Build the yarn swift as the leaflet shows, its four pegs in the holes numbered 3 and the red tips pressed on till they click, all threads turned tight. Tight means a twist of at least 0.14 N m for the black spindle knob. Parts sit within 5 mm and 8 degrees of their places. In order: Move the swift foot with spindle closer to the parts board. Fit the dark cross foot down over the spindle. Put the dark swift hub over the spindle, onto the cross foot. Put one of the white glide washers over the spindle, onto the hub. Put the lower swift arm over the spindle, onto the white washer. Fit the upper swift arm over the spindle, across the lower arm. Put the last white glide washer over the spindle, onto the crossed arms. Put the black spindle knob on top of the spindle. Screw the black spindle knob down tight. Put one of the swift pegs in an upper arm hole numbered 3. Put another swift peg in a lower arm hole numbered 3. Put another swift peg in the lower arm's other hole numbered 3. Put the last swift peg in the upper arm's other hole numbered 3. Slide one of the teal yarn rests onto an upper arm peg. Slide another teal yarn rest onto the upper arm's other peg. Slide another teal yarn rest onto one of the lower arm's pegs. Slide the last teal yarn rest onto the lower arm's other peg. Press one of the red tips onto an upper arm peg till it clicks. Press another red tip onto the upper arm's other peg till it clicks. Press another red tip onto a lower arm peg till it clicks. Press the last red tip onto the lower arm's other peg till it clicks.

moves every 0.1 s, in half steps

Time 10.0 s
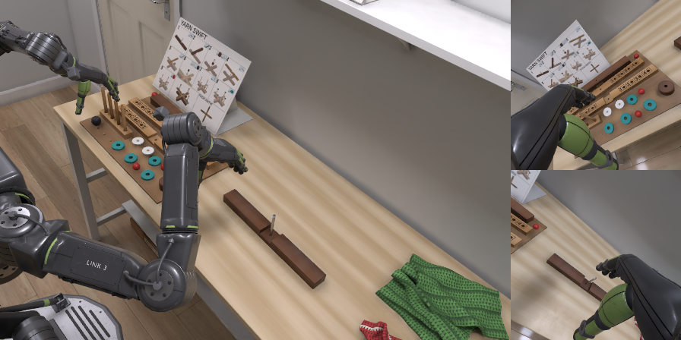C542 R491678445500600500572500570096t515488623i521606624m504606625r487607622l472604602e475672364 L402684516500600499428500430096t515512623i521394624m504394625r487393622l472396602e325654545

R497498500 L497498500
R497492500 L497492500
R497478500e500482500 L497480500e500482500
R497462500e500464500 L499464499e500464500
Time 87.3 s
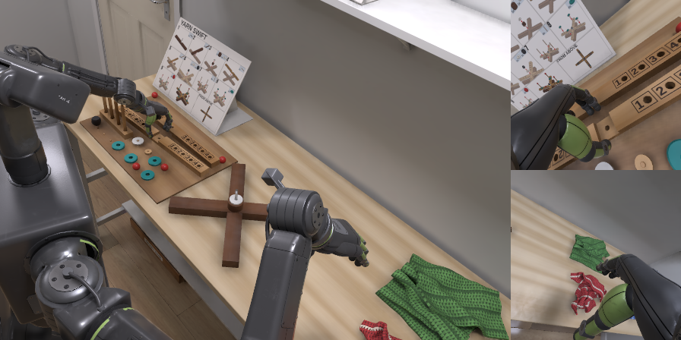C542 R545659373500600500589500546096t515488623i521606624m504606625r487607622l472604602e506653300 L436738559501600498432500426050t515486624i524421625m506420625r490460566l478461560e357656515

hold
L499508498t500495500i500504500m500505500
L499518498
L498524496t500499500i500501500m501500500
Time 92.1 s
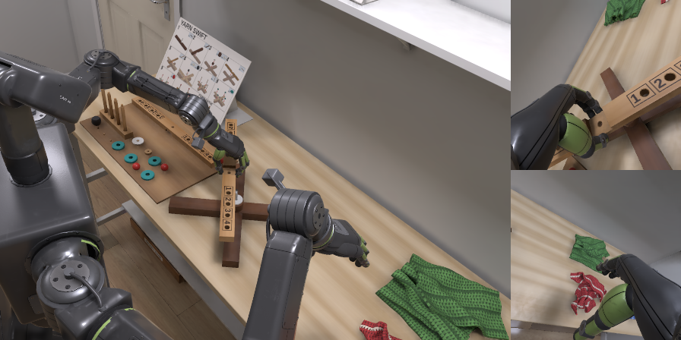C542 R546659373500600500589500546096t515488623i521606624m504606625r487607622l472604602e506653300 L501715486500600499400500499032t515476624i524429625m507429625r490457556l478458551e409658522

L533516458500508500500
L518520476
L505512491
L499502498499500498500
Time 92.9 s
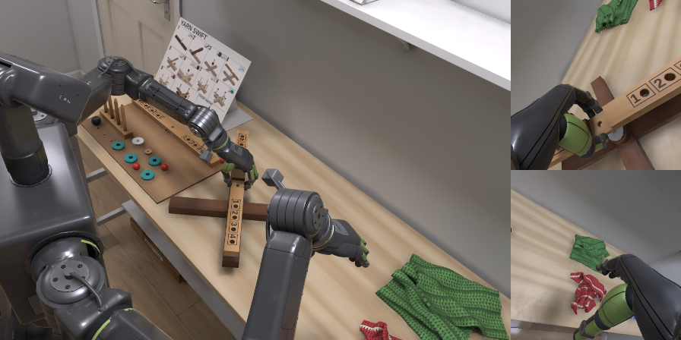C542 R546659373500600500589500546096t515488623i521606624m504606625r487607622l472604602e506653300 L506719480500600499400500503032t515476624i524429625m507429625r490457556l478458551e417661519

hold
L496498502
hold
hold
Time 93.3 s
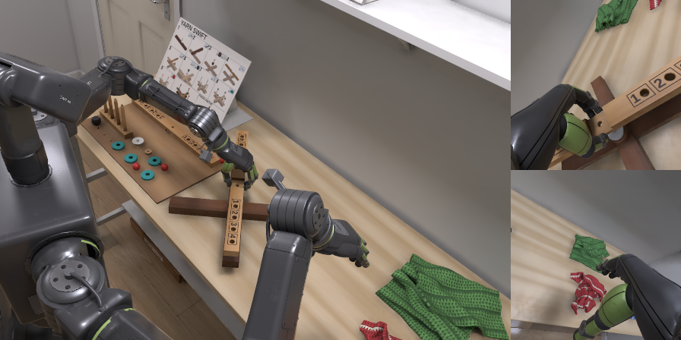C542 R546659373500600500589500546096t515488623i521606624m504606625r487607622l472604602e506653300 L506719480500600499400500503032t515476624i524429625m507429625r490457556l478458551e416661519

hold
L498498501
L496500502496498500500
L496504502
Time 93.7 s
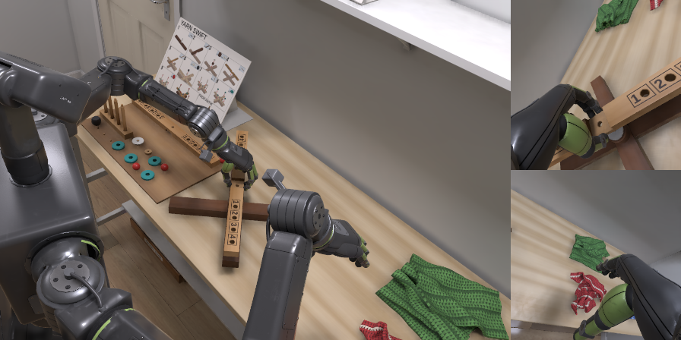C542 R546659373500600500589500546096t515488623i521606624m504606625r487607622l472604602e506653300 L506719480500600497400500502032t515476624i524429625m507429625r490457556l478458551e416661520

L496508500
L497508499
L497508499
L498508501
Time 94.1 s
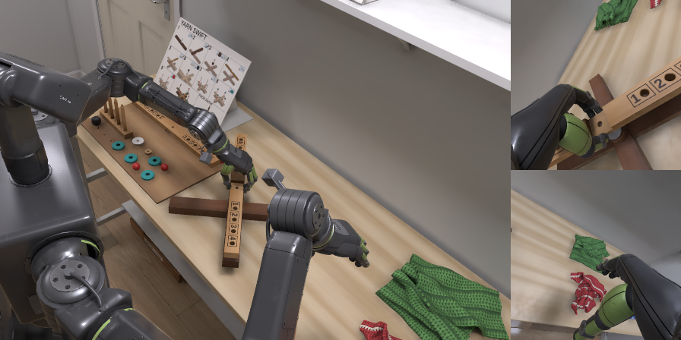C542 R546659373500600500589500546096t515488623i521606624m504606625r487607622l472604602e506653300 L506722480500600497400500502032t515476624i524429625m507429625r490457556l478458551e416663519

L497508499
L497508499
L497508499
L497508499
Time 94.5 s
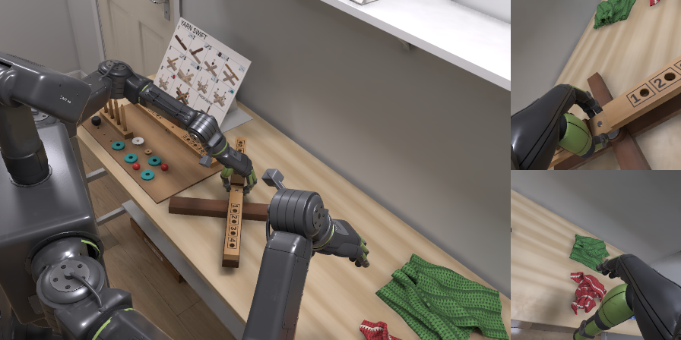C542 R546659373500600500589500546096t515488623i521606624m504606625r487607622l472604602e506653300 L506725480500600497400500502032t515476624i524429625m507429625r490457556l478458551e416664519

L498508501t505464486i498519494m498518494
L498508501e504500498
L498506501e504500498
L498506501e504502498
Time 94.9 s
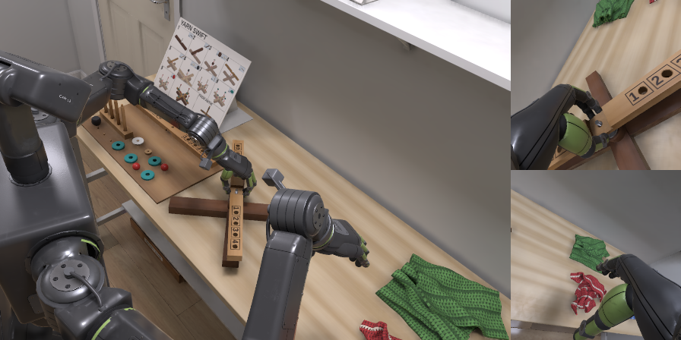C542 R546659373500600500589500546096t515488623i521606624m504606625r487607622l472604602e506653299 L506727480500600497400500502032t516476624i524429625m506430625r490457556l478458551e416664519

L497508499e504506498
L497508499e504506498
L497508499e504504498
L497508499
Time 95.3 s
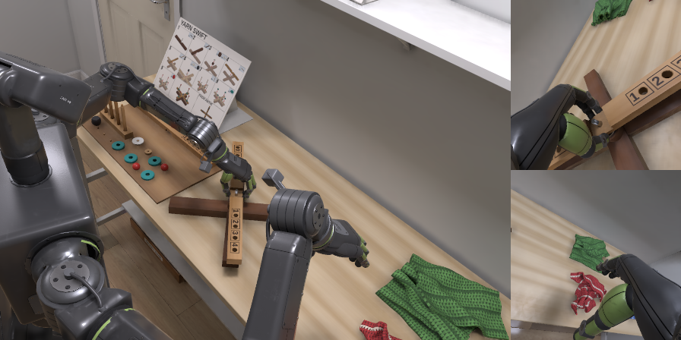C542 R546659373500600500589500546096t515488623i521606624m504606625r487607622l472604602e506653300 L506729480500600497400500502032t516476624i524429625m506430625r490457556l478458551e417666519

L497508499
L498508501
L498506501
hold
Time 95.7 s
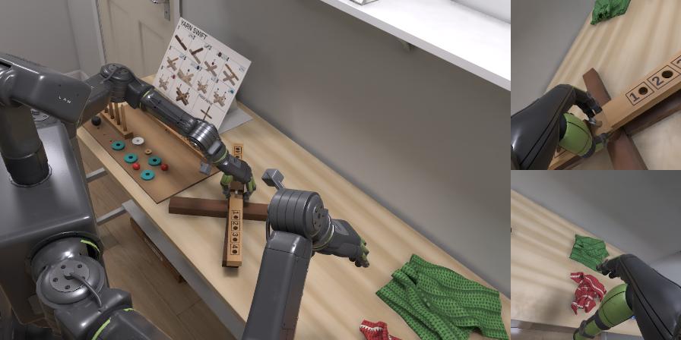C542 R546659373500600500589500546096t515488623i521606624m504606625r487607622l472604602e506653300 L506731480500600497400500502032t516476624i524429625m506430625r490457556l478458551e417666519

L497496499
hold
Lt503464485
hold
hold
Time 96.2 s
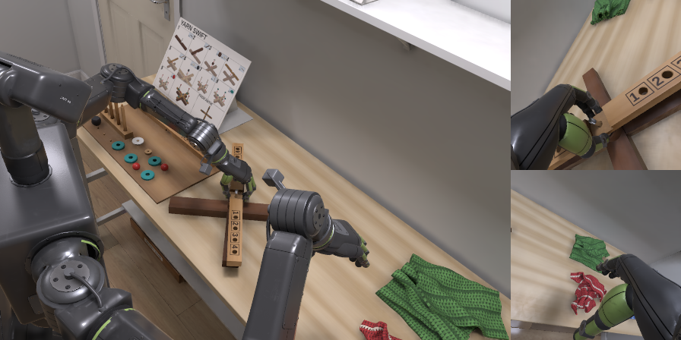C542 R546659373500600500589500546096t515488623i521606624m504606625r487607622l472604602e506653300 L506731480500600497400500502032t516476624i524429625m506430625r490457556l478458551e417666519

hold
L498498501t501479494i499511497m500510497
Lt500498500i500501500m500501500
Lt500502500i500498500m500498500
Lt500503500i500496500m500496500
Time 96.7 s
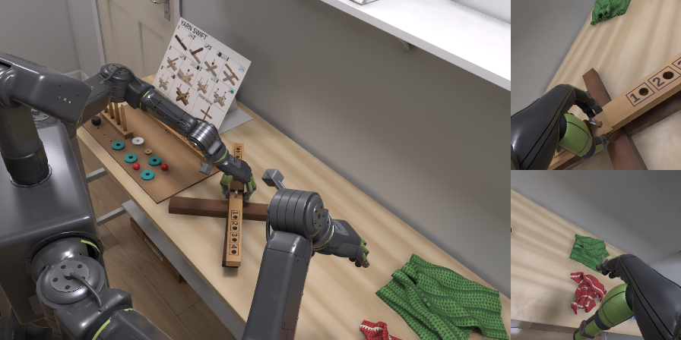C542 R546659373500600500589500546096t515488623i521606624m504606625r487607622l472604602e506653300 L506731480500600497400500502034t516478624i524429625m506429626r490457556l478458551e417666519

Lt500507500i500493500m500493500r500501502l500501501
Li500493500m500494500r500502504l500501503
Lt499504500i500498500m500497500r500501503l500502506
Lt499500500r500501506
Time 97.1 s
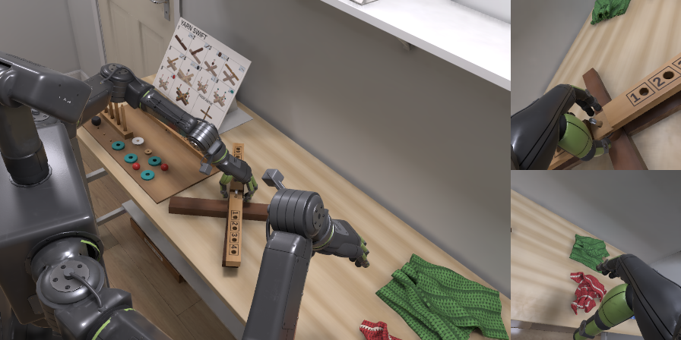C542 R546659373500600500589500546096t515488623i521606624m504606625r487607622l472604602e506653300 L506731480500600497400500502048t516485624i524421625m506422626r490459559l478460554e417666519

L497490499t499500500i500501500m501500500r500501505l500501502
L497474499r500500504l501500502
L495450504i500499500r500500502
L492428510r500500502
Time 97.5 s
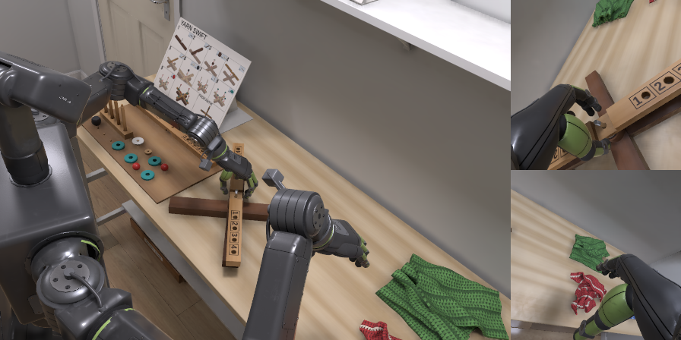C542 R546659373500600500589500546096t515488623i521606624m504606625r487607622l472604602e506653300 L506726481500600497400500502047t515484624i524422625m507422625r490459564l479461557e416664519

L480430527500496500500t500504500i500495500m500495500l500500502
L462458555500488500500
L446490578500480500500r500500501
L437504589500478500500e420494513
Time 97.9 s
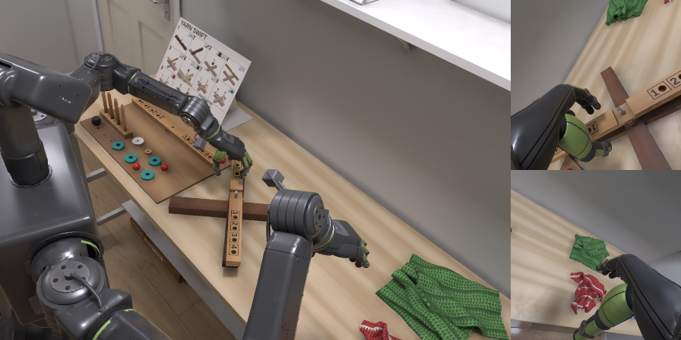C542 R546659372500600500589500546096t515488623i521606624m504606625r487607622l472604602e506653300 L499716491500600497400500493055t515488624i524418625m507418625r490460566l478461559e405660522

L438510590500480500500e426492508
L438512590501480502500e425496504
L438514590501478502500e428498501
L438512590503478501500e430496497
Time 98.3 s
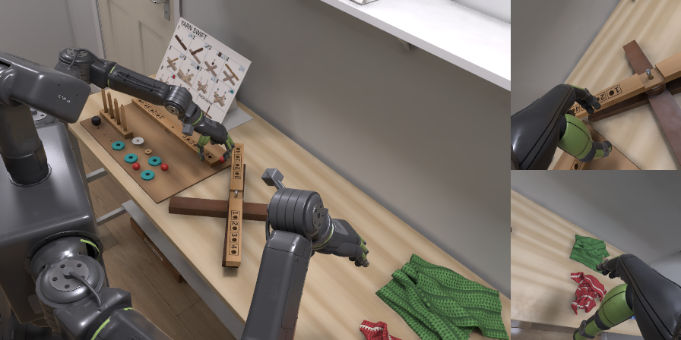C542 R546659373500600500589500546096t515488623i521606624m504606625r487607622l472604602e506653300 L486719511501600497403500478056t515488624i524418625m507417625r490460566l478461559e388659523

L437512591503480501500e436496495
L438510590500480500500
L438512590500480500500
L437512589501480502500
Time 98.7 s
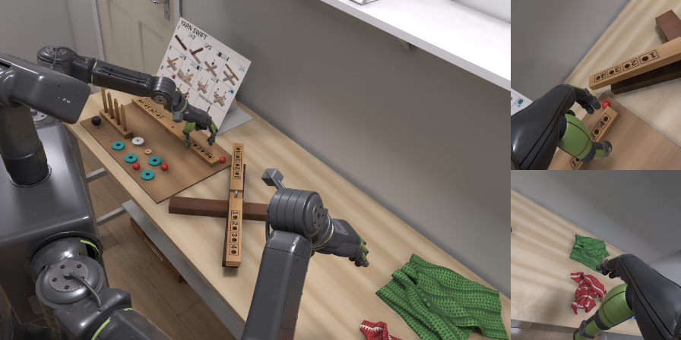C542 R545659373500600500589500546096t515488623i521606624m504606625r487607622l472604602e506653300 L473722530501600497407500463056t515488624i524418625m507417625r490460566l478461559e375658522

L437510589503480501500
L439510588502480499500
L439510588500480500500
L439512588500478500500
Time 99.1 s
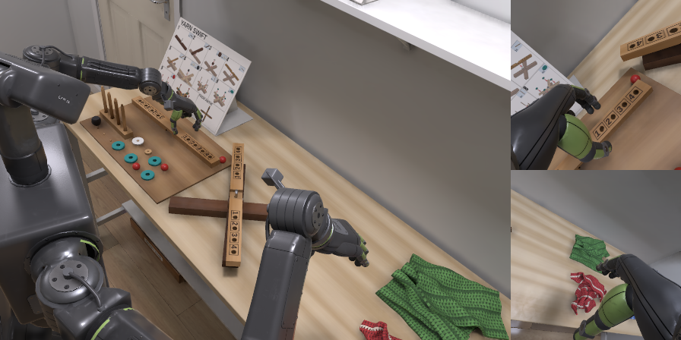C542 R545659373500600500589500546096t515488623i521606624m504606625r487607622l472604602e506653300 L460725550501600498414500450056t515488624i524418625m507417625r490460566l478461559e368658520

L437512589502478499500
L438510586503480501500
L439510583501480502500
L448508577500482500500
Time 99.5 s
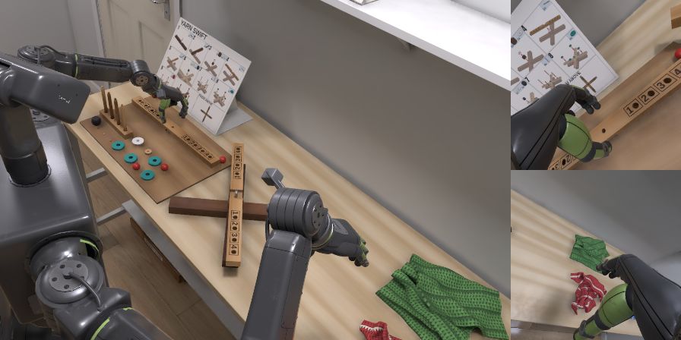C542 R545659373500600500589500546096t515488623i521606624m504606625r487607622l472604602e506653300 L447728569501600498423500437056t515488624i524418625m507417625r490460566l478461559e365658519

L455508565502484499500
L467504544502488499500
L480500524
L492498510501498502500
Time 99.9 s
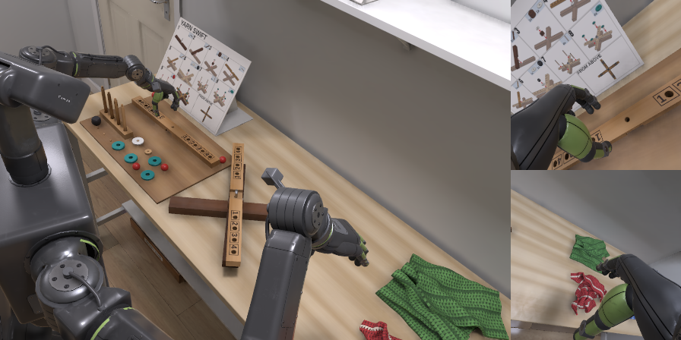C542 R545659373500600500589500546096t515488623i521606624m504606625r487607622l472604602e506653300 L440729580502600499428500430056t515488624i524418625m507417625r490460566l478461559e366658519

hold
hold
hold
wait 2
L500498496
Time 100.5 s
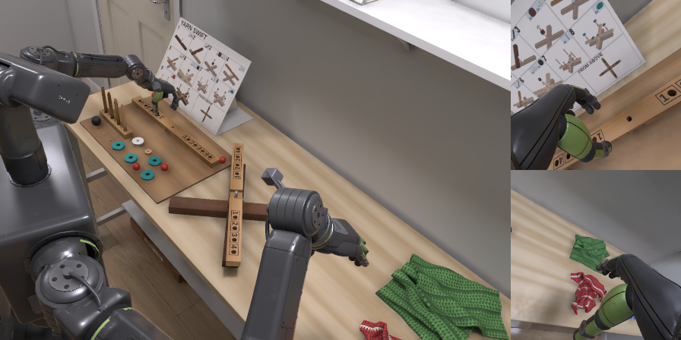C542 R545659373500600500589500546096t515488623i521606624m504606625r487607622l472604602e506653300 L439730581501600499429500430056t515488624i524418625m507417625r490460566l478461559e366658519

L499498494
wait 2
L499496498
hold
L501506497
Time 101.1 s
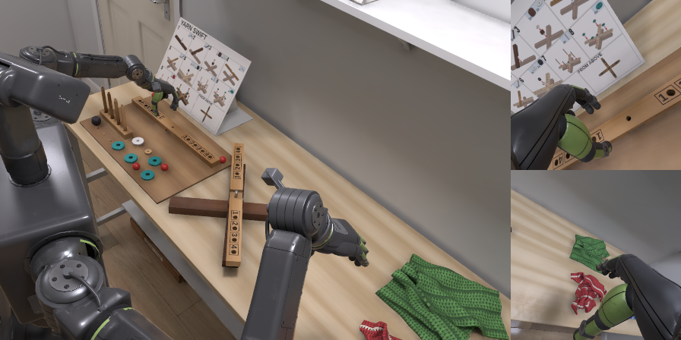C542 R545659373500600500589500546096t515488623i521606624m504606625r487607622l472604602e506653300 L439730580501600499429500430056t515488624i524418625m507417625r490460566l478461559e366658519

L501518497
L502526499
L502532499502500499500
L499536498
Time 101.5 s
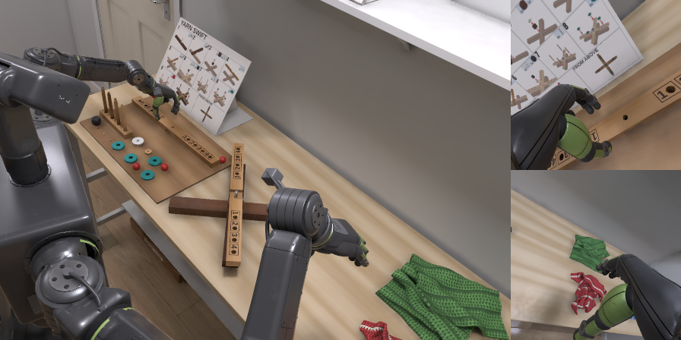C542 R545659373500600500589500546096t515488623i521606624m504606625r487607622l472604602e506653300 L440735580501600499429500430056t515488624i524418625m507417625r490460566l478461559e368660520

L499534498e513500505
L499530498
L501520497
L497518497
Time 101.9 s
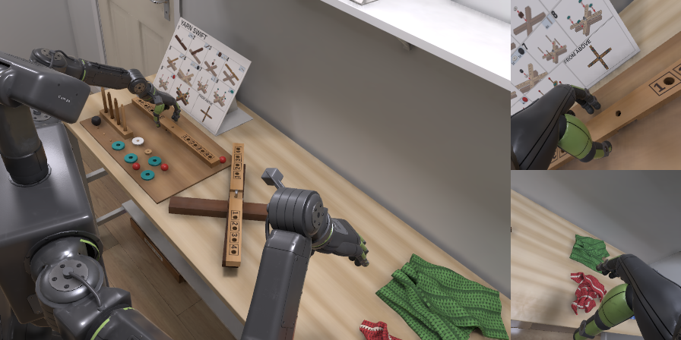C542 R545659373500600500589500546096t515488623i521606624m504606625r487607622l472604602e506653300 L440743580501600499429500430056t515488624i524418625m507417625r490460566l478461559e371660520

L497510499
L499504498
hold
hold
Lt500494500i500505500m500505500
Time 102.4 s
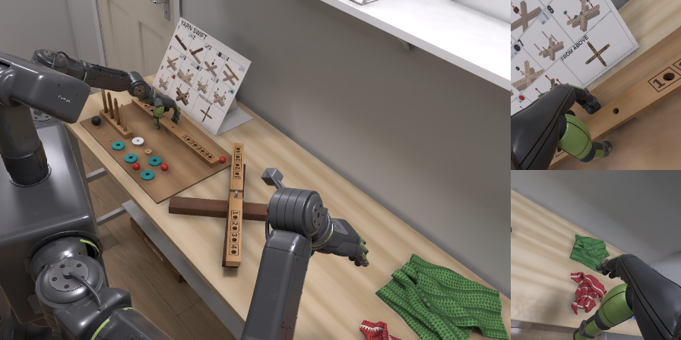C542 R545659373500600500589500546096t515488623i521606624m504606625r487607622l472604602e506653300 L439744580501600500429500430056t515488624i524418625m507417625r490460566l478461559e371661521

hold
Li500505500m500505500
Lt500496500i500505500m500505500
Lt500496500i500505500m500505500
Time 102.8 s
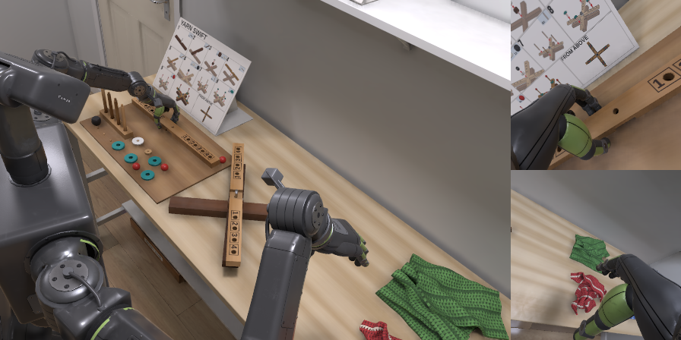C542 R545659373500600500589500546096t515488623i521606624m504606625r487607622l472604602e506653300 L439744580501600500429500430044t515482625i524423625m507423625r490460566l478461559e371661521

Li500505500m500505500
Lt500496500i500505500m500505500
Lt500496500i500505500m500505500
Lt500500499i500505500m500506500
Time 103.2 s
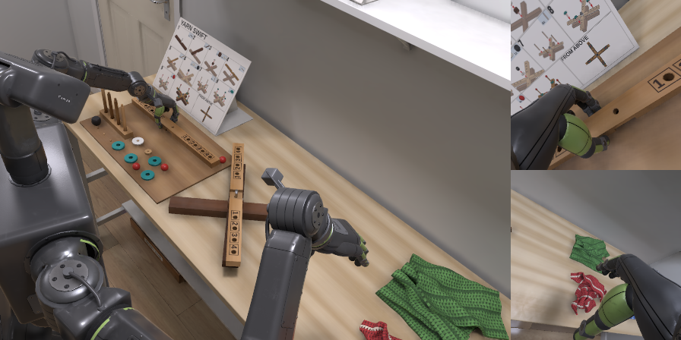C542 R545659373500600500589500546096t515488623i521606624m504606625r487607622l472604602e506653300 L440744580501600500429500430035t515480625i524429626m507429626r490460566l478461559e371661521

Lt501488498i499505499m499506498r500500499
Lt502474492i498512497m499511495r500500497l501500498
Lt504460485i497517494m499516492
Lr500500497l501500497
Li498519494m499518493r500500497
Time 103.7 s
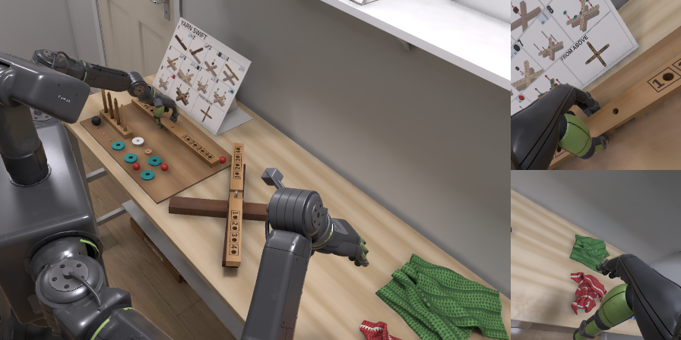C542 R545659373500600500589500546096t515488623i521606624m504606625r487607622l472604602e506653300 L439745580501600499429500430032t515477624i523430625m506430625r490460563l479461557e371661521

Lt504463486l500500498
Lr500500497l500500498
hold
Lr500500497l500499498
hold
Lm500518493r500499497l500499498
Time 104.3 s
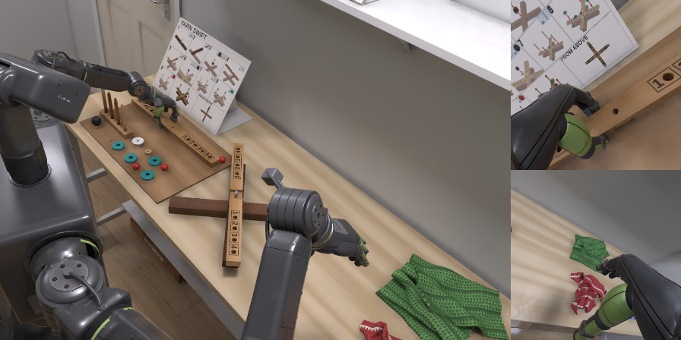C542 R545659373500600500589500546096t515488623i521606624m504606625r487607622l472604602e506653300 L439744580501600499429500430032t515477624i524430625m506430625r490460559l479460553e371661521

L500494500
hold
Lr499499499l500499499
hold
hold
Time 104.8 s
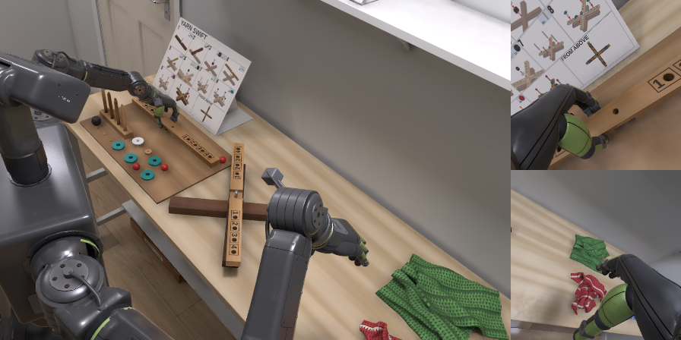C542 R545659373500600500589500546096t515488623i521606624m504606625r487607622l472604602e506653300 L440744581501600499429500430032t515477624i524430625m506430625r490458556l478459551e372661521

L500480496499500498500r500498499
L499462498496500495500
L499444498495500494500
L497436499492500493500
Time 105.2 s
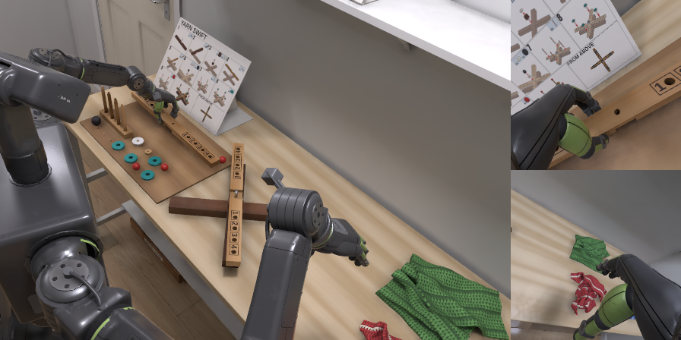C542 R545659373500600500589500546096t515488623i521606624m504606625r487607622l472604602e506653300 L440738581504600497429501430032t515477624i524430625m506430625r490457556l478458551e369660520

L497442499492500493500
L497454499495500494500
L501474497
L501488497
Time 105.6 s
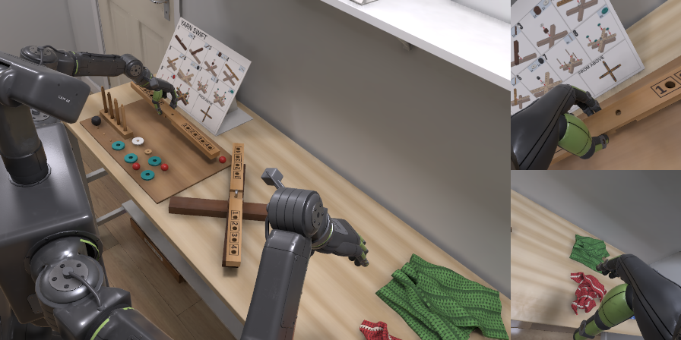C542 R545659373500600500589500546096t515488623i521606624m504606625r487607622l472604602e506653300 L440729581508599493429501430032t515477624i524430625m506430625r490457556l478458551e366658519

hold
hold
L505486487500498500500
L513474472500494500500
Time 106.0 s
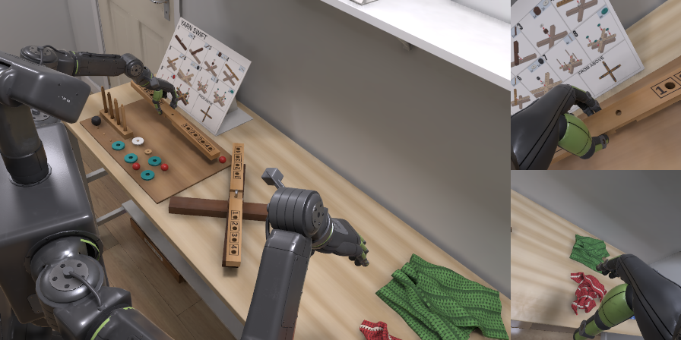C542 R545659373500600500589500546096t515488623i521606624m504606625r487607622l472604602e506653300 L440729580507600493429500429032t515477624i524430625m506430625r490457556l478458551e366658519

L523462454500490500500
L532452441500488500500
L537444432499486498500
L542440425499484498500
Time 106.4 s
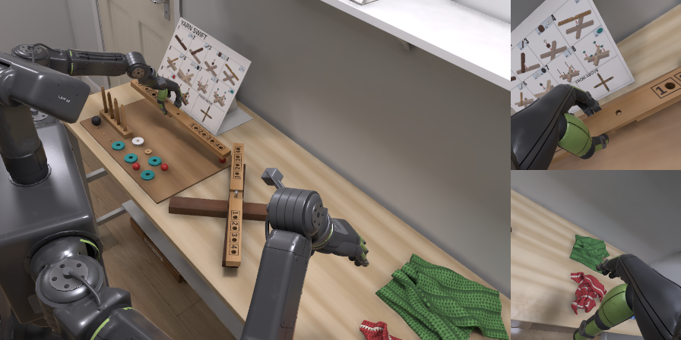C542 R545659373500600500589500546096t515488623i521606624m504606625r487607622l472604602e506653300 L447720568508600494435501424032t515477624i524430625m506430625r490457556l478458551e362656517

L544446420500484500500
L547450416498484501500
L548458414497484499500
L549466411499482498500
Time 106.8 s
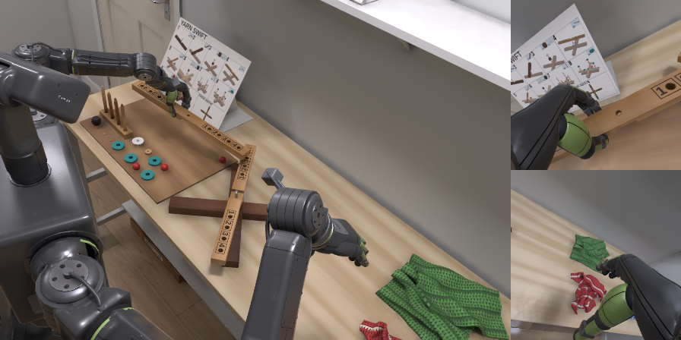C542 R545659373500600500589500546096t515488623i521606624m504606625r487607622l472604602e506653300 L457710551508600495445500417032t514477624i524430625m506430625r490457556l478458551e364656518

L548476409500480500500
L550480408498478501500
L550488408497478499500e577498519
L552492408499480498500e586496515
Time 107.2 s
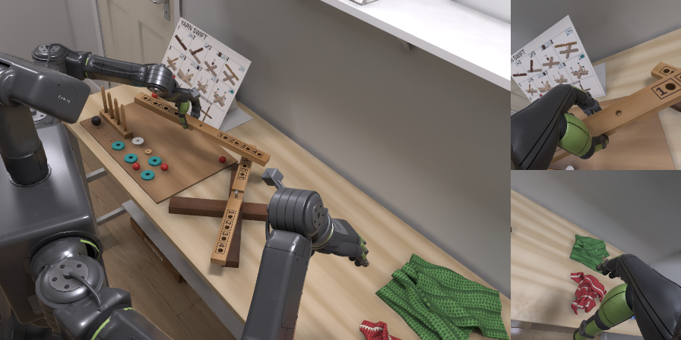C542 R546659373500600500589500546096t515488623i521606624m504606625r487607622l472604602e506653300 L467707532508600496459500409032t514477624i524430625m506430625r490457556l478458551e377656522

L551496406499482498500e597498510
L551498406498482501500
L551496406498480501500
L549496407499480498500
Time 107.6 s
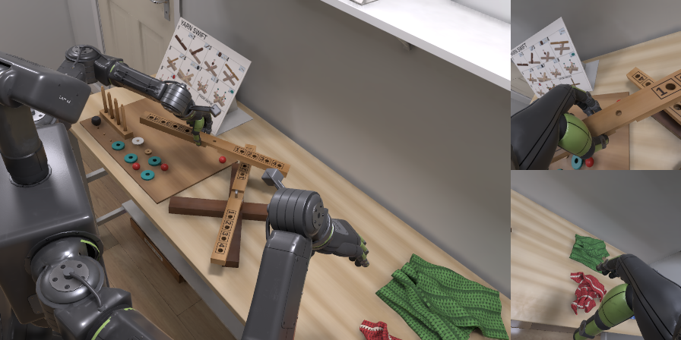C542 R546659373500600500589500546096t515488623i521606624m504606625r487607622l472604602e506653300 L479706512508600497472499404032t514477624i524430625m506430625r490457556l478458551e399657523

L549498407499480498500
L549500407498480501500e618500469
L546506408498478501500e616482460
Re500498500 L544512414500476500500e611470449
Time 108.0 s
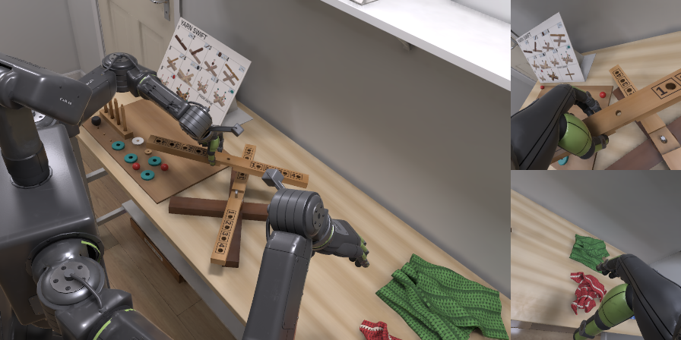C542 R546659373500600500589500546096t515488623i521606624m504606625r487607622l472604602e506653300 L489708493508600498488499401032t514477624i524430625m506430625r490457556l478458551e424656517

L538526430499482498500e591470449
L528540445499492498500e563482460
L515540471e537488474
L502532490e516498488
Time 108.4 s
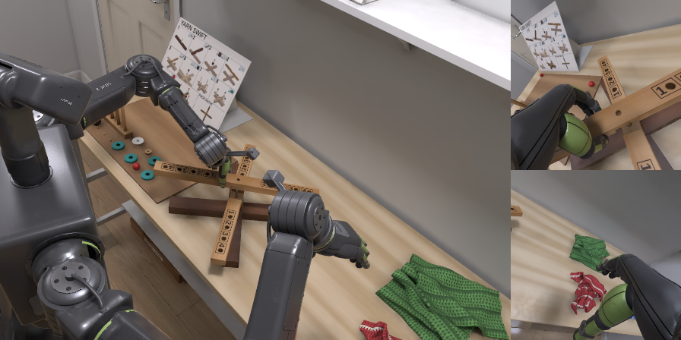C542 R546659372500600500589500546096t515488623i521606624m504606625r487607622l472604602e506653300 L496716481508600499496499400032t514477624i524431625m506430625r490457556l478458551e439652508

L498514501
hold
hold
hold
